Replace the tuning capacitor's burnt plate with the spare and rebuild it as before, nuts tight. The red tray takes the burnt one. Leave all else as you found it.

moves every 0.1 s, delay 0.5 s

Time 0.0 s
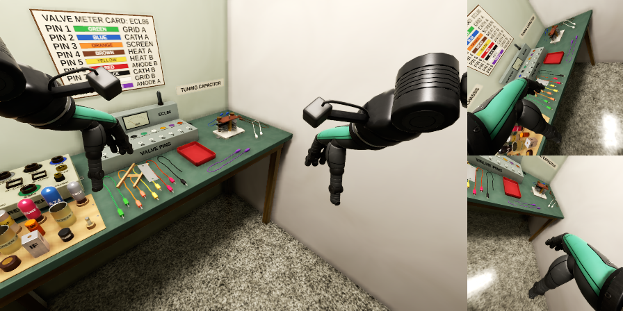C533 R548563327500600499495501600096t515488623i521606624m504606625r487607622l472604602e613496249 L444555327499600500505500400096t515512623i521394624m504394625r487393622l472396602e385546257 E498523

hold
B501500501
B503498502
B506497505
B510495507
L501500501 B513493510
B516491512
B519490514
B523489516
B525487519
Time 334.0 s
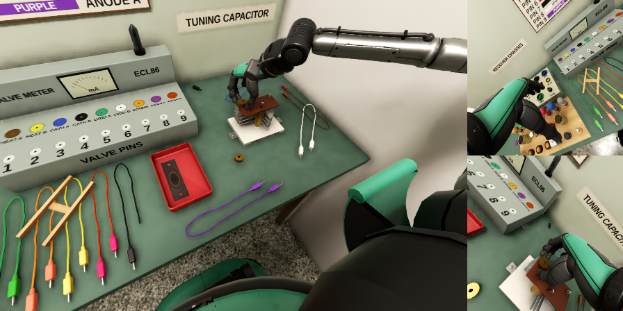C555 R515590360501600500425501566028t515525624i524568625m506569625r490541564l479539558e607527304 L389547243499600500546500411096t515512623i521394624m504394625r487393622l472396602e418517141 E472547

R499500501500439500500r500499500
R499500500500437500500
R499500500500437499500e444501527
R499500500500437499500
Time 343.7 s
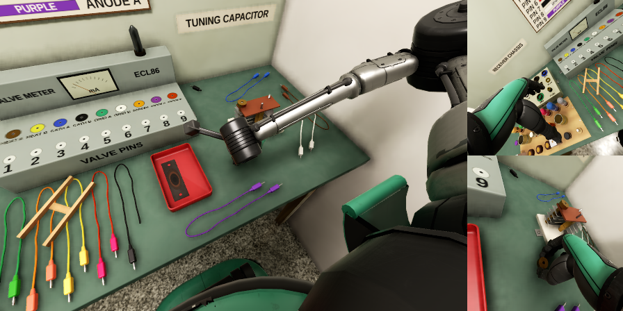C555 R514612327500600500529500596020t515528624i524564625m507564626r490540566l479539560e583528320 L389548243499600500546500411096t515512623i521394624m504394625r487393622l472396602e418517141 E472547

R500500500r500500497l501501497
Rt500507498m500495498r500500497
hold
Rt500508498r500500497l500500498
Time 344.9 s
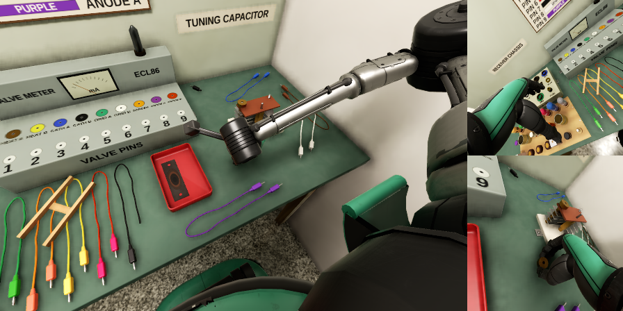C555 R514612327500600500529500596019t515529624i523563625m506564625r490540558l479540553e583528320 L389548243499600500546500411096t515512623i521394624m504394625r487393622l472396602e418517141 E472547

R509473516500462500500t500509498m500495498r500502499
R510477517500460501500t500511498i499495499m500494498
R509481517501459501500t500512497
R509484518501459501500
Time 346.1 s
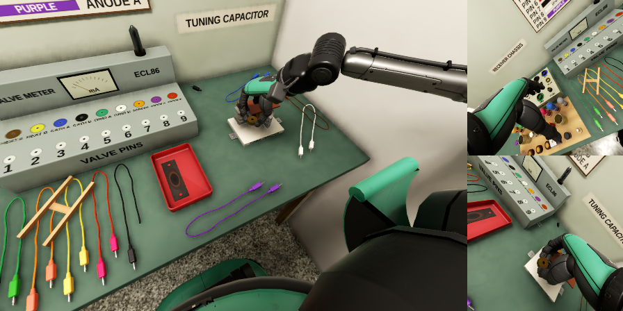C555 R521587342500600499422500562018t514530624i523563625m506564625r490543556l478542551e617533290 L389548243499600500546500411096t515512623i521394624m504394625r487393622l472396602e418517141 E472547

R508494517500459500500e474484531
R508494517500459500500e469483531
R509495517500459500500
R509496517500459500500
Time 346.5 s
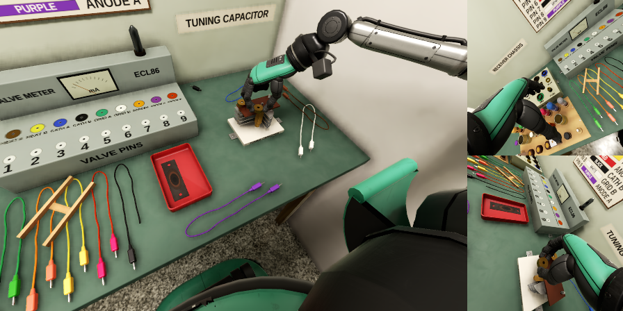C555 R525583349500600499401500510018t514530624i523563625m506564625r490543556l478542551e614531294 L389548243499600500546500411096t515512623i521394624m504394625r487393622l472396602e418517141 E472547

R509497517501459500500
R509498517501459499500e457495526
R509500517500459499500e455497523
R508502517500460499500e455499520
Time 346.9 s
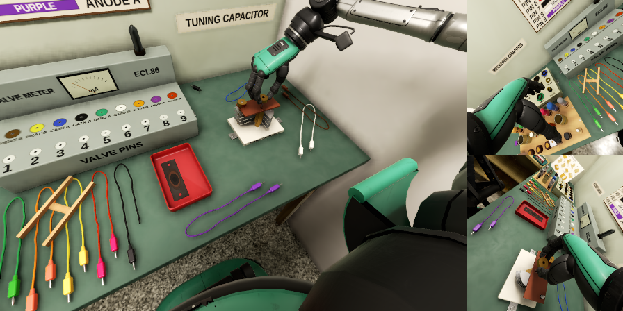C555 R529581356500600499411499455018t514530624i523563625m506564625r490543556l478542551e604525306 L389547243499600500546500411096t515512623i521394624m504394625r487393622l472396602e418517141 E472547

R508505517501461499500e459501515
R508507515501464499500e465503511
R507509512501471499500e473504508
R506512509501479498500e481505505
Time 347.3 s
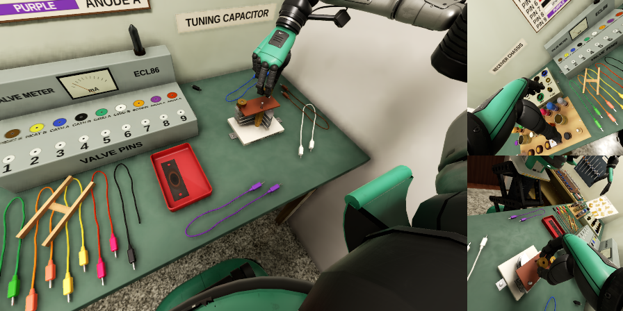C555 R532579363499600499449499414018t514530624i523563625m506564625r490543556l478542551e588522317 L389547243499600500546500411096t515512623i521394624m504394625r487393622l472396602e418517141 E472547

R504510506501488499500e488503504
R503509503500494499500t501508498i500496499m500494498
R501505501
hold
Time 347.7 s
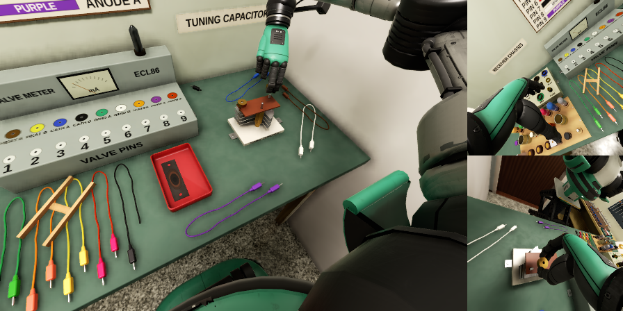C555 R535581370499600499498499400018t514530624i523563625m506564625r490543556l478542551e572522323 L389548243499600500546500411096t515512623i521394624m504394625r487393622l472396602e418517141 E472547

hold
R500501499
R500503499500500501500
R500504500
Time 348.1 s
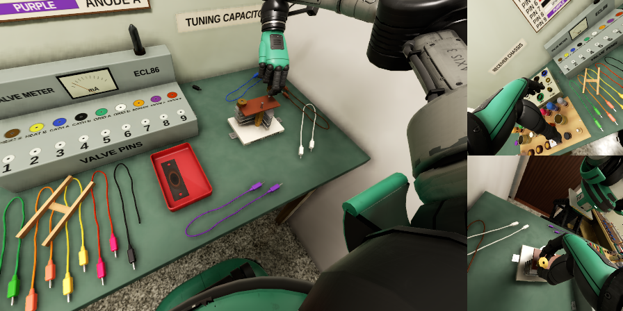C555 R536585372500600499514499401018t515530624i524563625m507564625r490543556l478542551e566524325 L389547243499600500546500411096t515512623i521394624m504394625r487393622l472396602e418517141 E472547

R500504500
R500504500
R500504500
hold
R500501500
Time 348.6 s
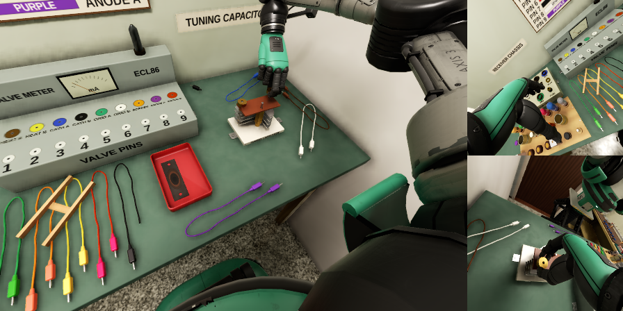C555 R536586372499600499514499401018t515530624i524563625m507564625r490543556l478542551e567524325 L389547243499600500546500411096t515512623i521394624m504394625r487393622l472396602e418517141 E472547

R500501500
R500502500
hold
hold
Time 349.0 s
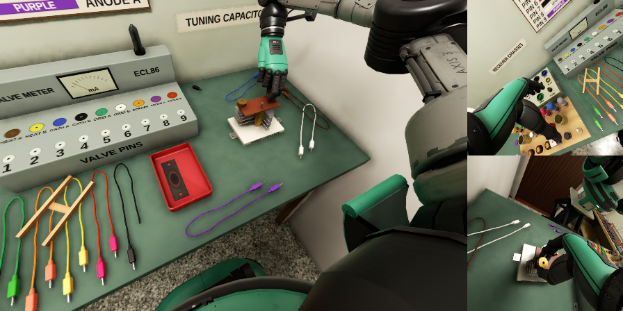C555 R536588372499600499514499401018t515530624i524563625m507564625r490543556l478542551e566525325 L389547243499600500546500411096t515512623i521394624m504394625r487393622l472396602e418517141 E472547

R500501500501515500500
R500501500501531499500
R500501500501546499500e528500493
R501501500500555500500t501510498i499495499
R501501500500561501500t501512497m499493497
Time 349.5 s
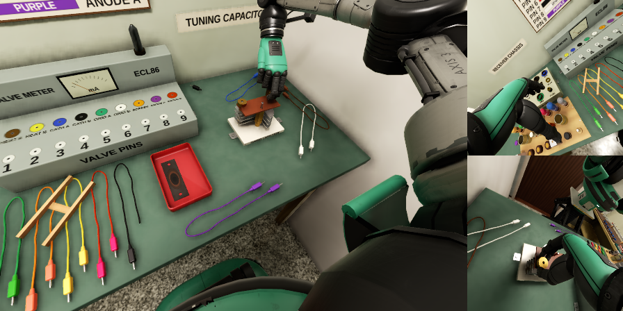C555 R536588372499600499514499401018t515530624i524563625m507564625r490543556l478542551e566525325 L389547243499600500546500411096t515512623i521394624m504394625r487393622l472396602e418517141 E472547

R501501500500563501500i499494498e557499475
R501501500500564501500i499495498
R501501500500564501500t501510497m500494498
R501501500500561502500
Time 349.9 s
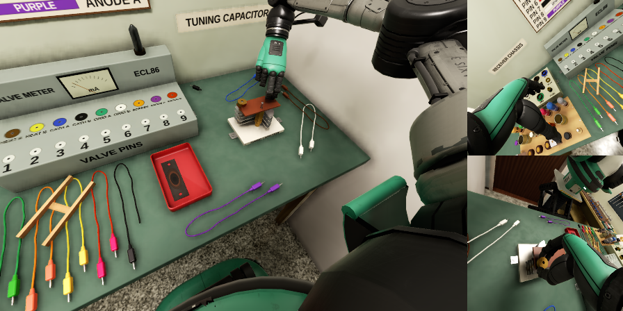C555 R536589372501600500478500402018t515530624i524563625m507564625r490543556l478542551e572526324 L389547243499600500546500411096t515512623i521394624m504394625r487393622l472396602e418517141 E472547

R500501500501558502500t501512497i499494499m500493498
R500501500501553501500
R500501500500549501500
R500501500500546501500
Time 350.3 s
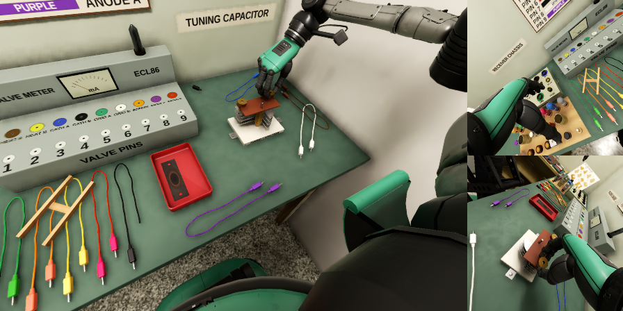C555 R536589372501600500412501452018t515530624i524563625m506563625r490543556l478542551e593525315 L389547243499600500546500411096t515512623i521394624m504394625r487393622l472396602e418517141 E472547

R500501499500545500500t501511497
R500501499500545500500t501509498i499495499m500494498
R500501500500546500500t502508498i499496499m500495498
R500501500500549500500t502507498
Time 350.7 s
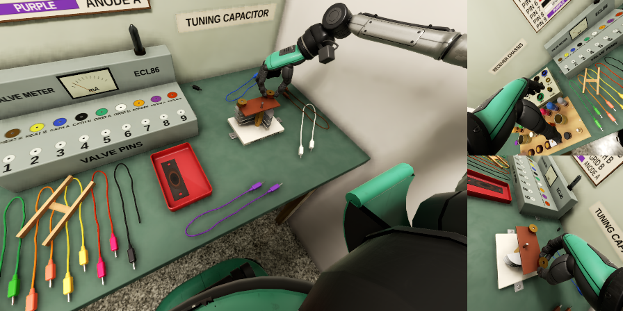C555 R536589371500600500405500530018t515530624i524563625m506564625r490543556l478542551e609529301 L389547243499600500546500411096t515512623i521394624m504394625r487393622l472396602e418517141 E472547

R499501500500553499500t502506499i499497499m500496499r500500501l500500501e483487524
R499501500499558499500t501505499
R500501500500562499500t501507498m500495498e462478538
R500501500500563499500
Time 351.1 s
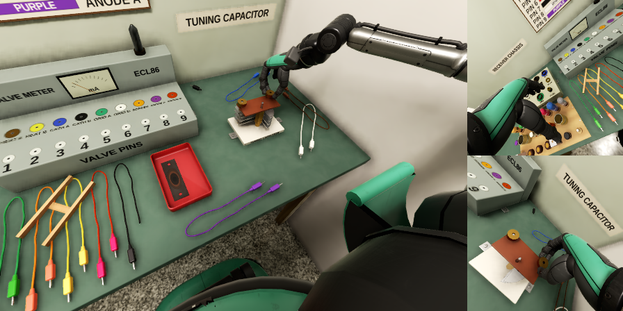C555 R536589371499600499441500581018t514530624i524563626m506564626r490543556l478542551e614531295 L389547243499600500546500411096t515512623i521394624m504394625r487393622l472396602e418517141 E472547

R500500500499564499500t502508498
R500501500499563500500t502511497i499496498m499495498e448491532
R500501500499562499500
R499500500499554499500t501504499i500498499m500498499
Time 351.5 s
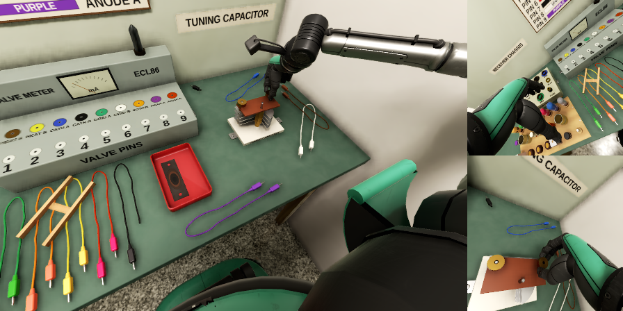C555 R536589372499600500509500600019t514529624i524563626m507564626r490543556l478542551e607527303 L389547243499600500546500411096t515512623i521394624m504394625r487393622l472396602e418517141 E472547

R499500499499544499500t500499500i500501501m501500500
R499500499499517500500t500498500i500501501m501501500e489500504
R500500499499486500500t500498500i500502500m500502500
R500500499499460500500t500497500i500502500m500502500
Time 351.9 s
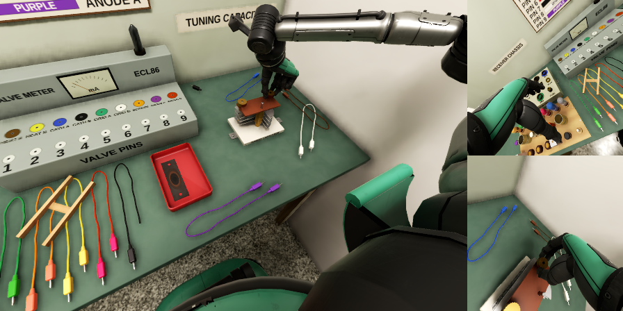C555 R536589372499600501582501557019t514529624i524562625m507563625r490543557l478542552e589522317 L389547243499600500546500411096t515512623i521394624m504394625r487393622l472396602e418517141 E472547

R500499499500447500500i500503500m500503500e536496483
R500500499500440500500
R500500499500438500500t501499500i500503500m500502500r500499502l500499501
R501501499500437500500r500500503l500498504
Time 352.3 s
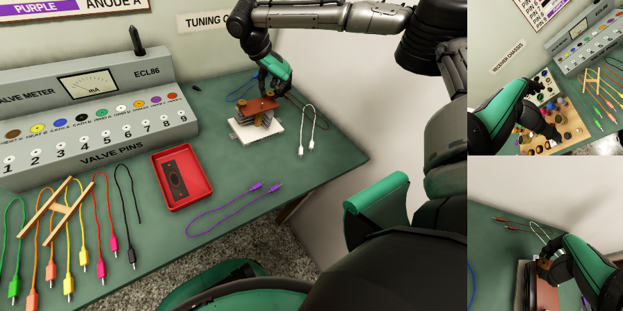C555 R536589372500600501600500504021t514528624i524564626m507565625r490543557l478542552e577523322 L389548243499600500546500411096t515512623i521394624m504394625r487393622l472396602e418517141 E472547

R501500499500437500500r500498506l500499503
R501499500501440500500m499500500r500500504l501499504
R501499500501444501500r500500503l500500503
R501499500501448501500r500500502l500500502
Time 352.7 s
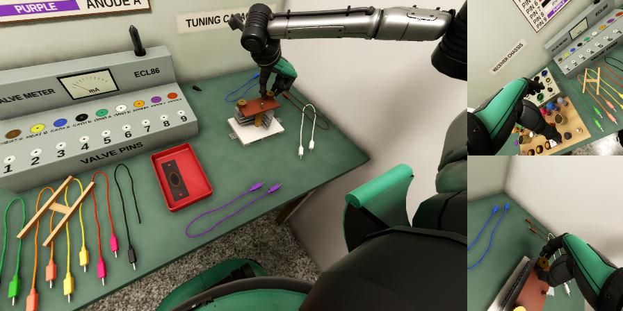C555 R536589372499600500577500564027t514525624i524567626m507568625r490543557l478542552e591522316 L389548243499600500546500411096t515512623i521394624m504394625r487393622l472396602e418517141 E472547

R502500501500452501500l500500502
R502500501500454501500r500500502
R502500502500455501500r500499502
R501499502500456501500l501500501
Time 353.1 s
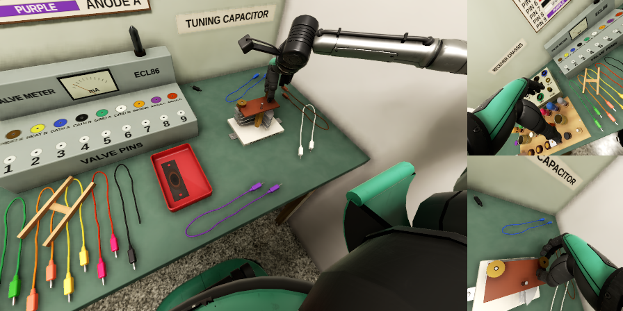C555 R535590371500600499501501600029t515525624i524569626m507569625r490541562l478540555e608528302 L389548243499600500546500411096t515512623i521394624m504394625r487393622l472396602e418517141 E472547

R500499502500455500500
R500500501500451500500l501499501
R500500501500446500500e473492529
R500500500500442500500
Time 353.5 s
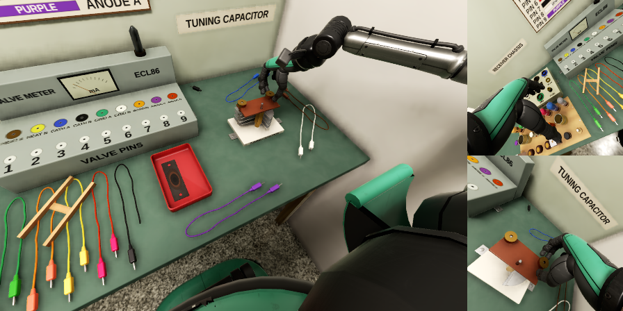C555 R536590371500600500437501578029t515525624i524569626m506569625r490542564l478540558e613531296 L389548243499600500546500411096t515512623i521394624m504394625r487393622l472396602e418517141 E472547

R500499501500439500500
R499499500500437500500e446496538
R499499500500436500500
R499499500500437499500
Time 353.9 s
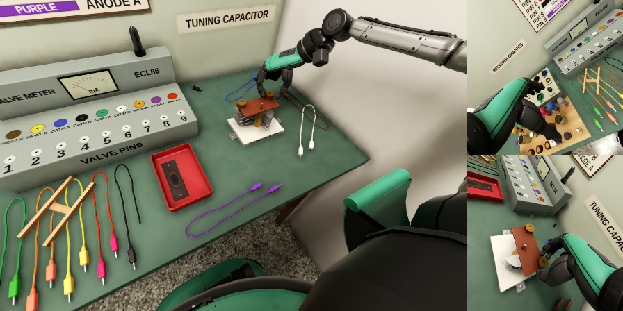C555 R536589372500600500403501525029t515525624i524569626m506569625r490541566l479540559e609530301 L389548243499600500546500411096t515512623i521394624m504394625r487393622l472396602e418517141 E472547

R499501500500438498500i500499500e444499521
R499500500500444498500t500504500i500494500m500495500
R500499500500453498500
R501500500500468498500t500504500m500495500
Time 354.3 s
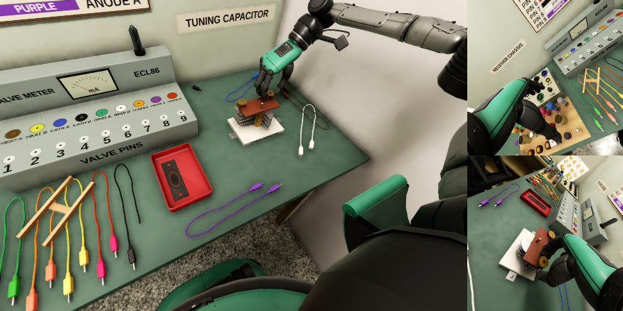C555 R536589372499600500416500445029t515525624i524569626m506569625r490541566l479539560e592527315 L389548243499600500546500411096t515512623i521394624m504394625r487393622l472396602e418517141 E472547

Rt500501501m500499500e491496501
R501500500500496499500t501503499i499496499m500499499l500500499
Rt501508498i499495498m500497498r500500497l500500497
Ri499494498m500496498l501500497
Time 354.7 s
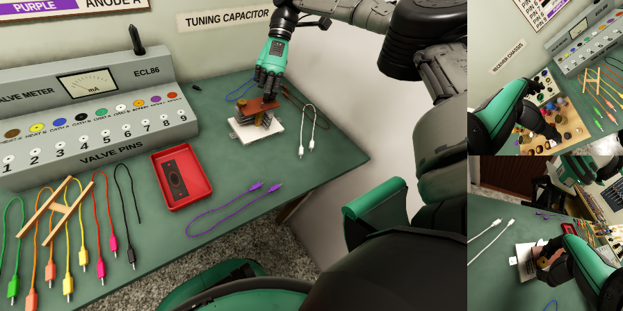C555 R536589372499600500485500401027t515525624i524567626m506568625r490541566l479539560e571526324 L389547243499600500546500411096t515512623i521394624m504394625r487393622l472396602e418517141 E472547

Rt501508498i499494499m500496499r500500497
Ri499494499r500500497l501501497
R501499500500509500500
R501500500500524500500t501508498m500496499r500500497
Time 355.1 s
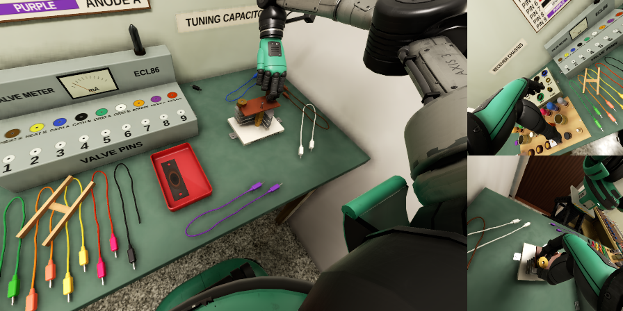C555 R536589372500600500513500401021t515528625i524564626m506564625r490541566l479539559e566526325 L389547243499600500546500411096t515512623i521394624m504394625r487393622l472396602e418517141 E472547

R501500500501540501500r500500497l500500498
R501500500501552501500t501509498i499494498l500500498e538499490
R501500500500559501500t501510497i499493498m500495498r499501497l500500498
R501500500500562501500t502511497m500494498l500501498
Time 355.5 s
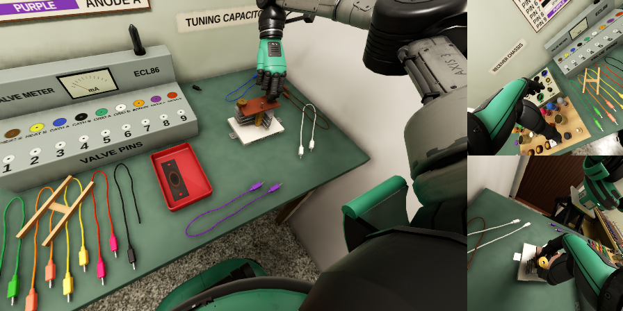C555 R536589372500600500513500401019t515529624i524563626m506563625r490540562l479539556e566526325 L389547243499600500546500411096t515512623i521394624m504394625r487393622l472396602e418517141 E472547

R501500500500563501500t502512497i499493498e558499470
R501500500500563501500r500501499l500501499
R501500499500562501500
R501500499500559501500r500502499l500501500
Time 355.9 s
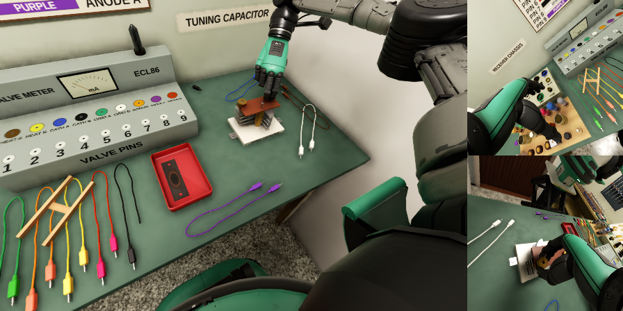C555 R536589372500600501466501406018t514529624i524563626m506563625r491540559l479540553e575527323 L389547243499600500546500411096t515512623i521394624m504394625r487393622l472396602e418517141 E472547

R500500499501555501500t502510498
R500500499501550501500t503509498
R500500499501547501500m500495498
R500500499500545501500t503508498i499494498
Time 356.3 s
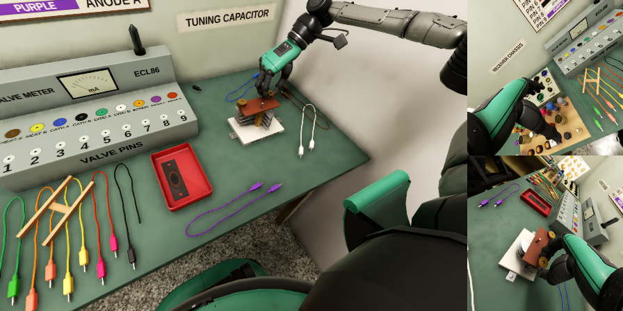C555 R536589372501600500406501465018t514530624i524563626m506563625r490541557l479541551e597526312 L389547243499600500546500411096t515512623i521394624m504394625r487393622l472396602e418517141 E472547

R499500499500545500500
R499500499500545500500t502507498m500496498
R499500499500548499500t502508498
R499500499500551499500t502509497m500495498
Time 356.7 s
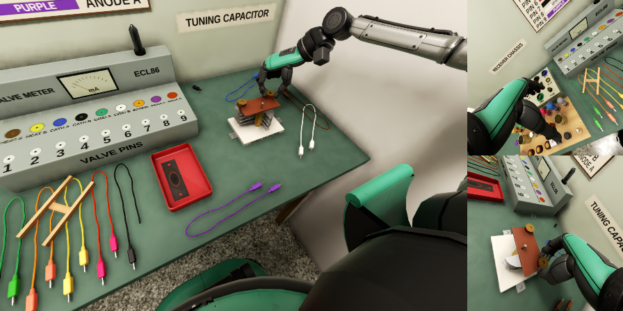C555 R536589371500600499408500540018t514530624i524563626m506563625r490543556l478542551e611530299 L389547243499600500546500411096t515512623i521394624m504394625r487393622l472396602e418517141 E472547

R499500499500555499500t503511497i498493498m499494498e477488528
R499500499501560499500i498492498
R499499500501563499500
R499500500500563499500t502511497m500494498e450485539
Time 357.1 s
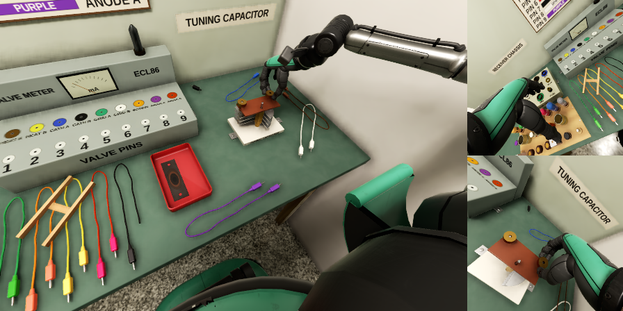C555 R536589371499600499449500586018t515530624i524563625m506563625r490543556l478542551e613531295 L389547243499600500546500411096t515512623i521394624m504394625r487393622l472396602e418517141 E472547

R499500500499563499500
R499499500499562499500e448489529
R499500500499557499500t501507499i499496499m500497499
R499499500499549499500t500501500i500499500m500499500
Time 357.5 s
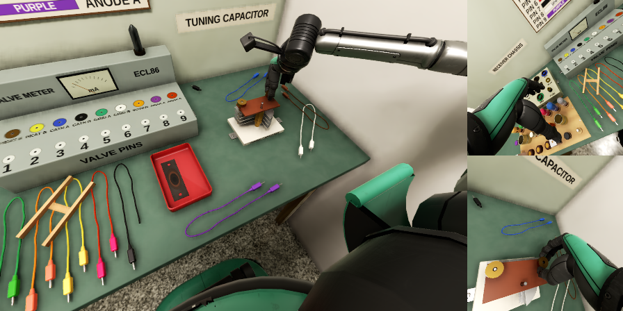C555 R536589371498600499522501597018t515530624i524563626m506563625r490543556l478542551e605527305 L389547243499600500546500411096t515512623i521394624m504394625r487393622l472396602e418517141 E472547

R499499500499529499500t501499500i500501500m500501500
R499500500500498499500t501499500i500502500m500502500
R500500500500469499500t501498500i500502500
R500500499500451500500t500497500i500503500m500502500e534496485
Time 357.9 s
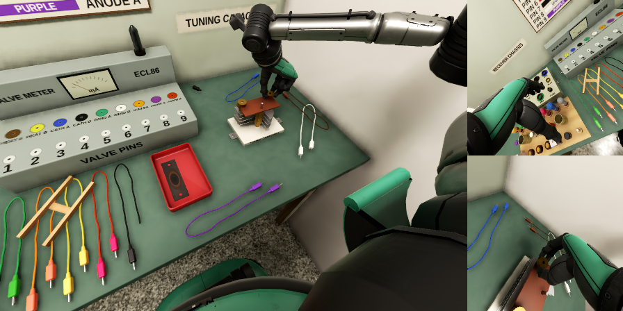C555 R536590372498600501589501546018t515529624i524563626m506563625r490543556l478542551e587523318 L389548243499600500546500411096t515512623i521394624m504394625r487393622l472396602e418517141 E472547

R500499499500442500500m500503500
R500500499500438500500t500499500e548502472
R501499499500437500500i500502500r500498502l500499502
R501499499500437500500r500497504l501498503
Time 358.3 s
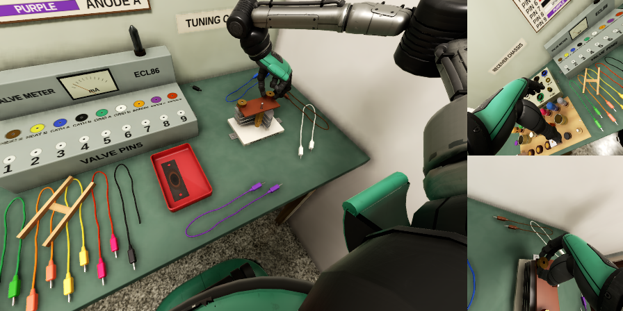C555 R536590372500600501600500508021t515528624i524565626m506565625r490543556l478542551e578524322 L389548243499600500546500411096t515512623i521394624m504394625r487393622l472396602e418517141 E472547

R501501498501439500500t500499500r500498506l501498506
R501500500501441501500r500499504l500500504
R501500500501445501500l500500503
R502499501501450501500r500500502l500500502
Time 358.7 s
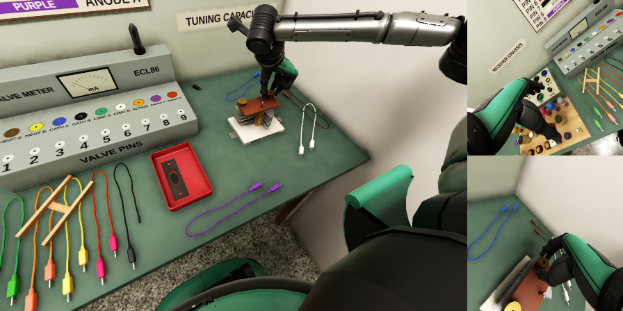C555 R536589371500600500568500574027t515526624i524567626m506568625r490543556l478542551e594523314 L389547243499600500546500411096t515512623i521394624m504394625r487393622l472396602e418517141 E472547

R502499501500453501500r500500502
R502500502500455501500r500500502
R501500502500455501500r500500502l500500501
R500500501500455500500r500500502
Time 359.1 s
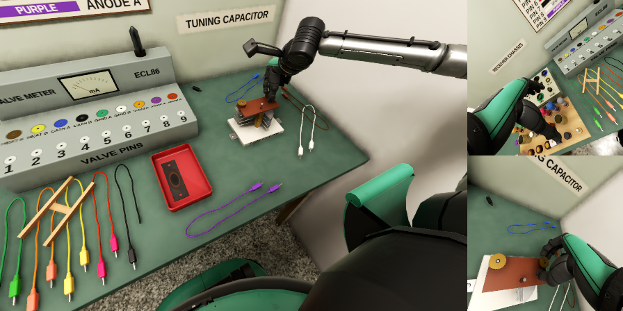C555 R535590371500600499489501599028t515525624i524569626m506568625r490540562l479540556e610529300 L389548243499600500546500411096t515512623i521394624m504394625r487393622l472396602e418517141 E472547

R501499501500453500500
R501500501500448500500l501499501
R500500501500443500500e466493534
R499499501500439500500
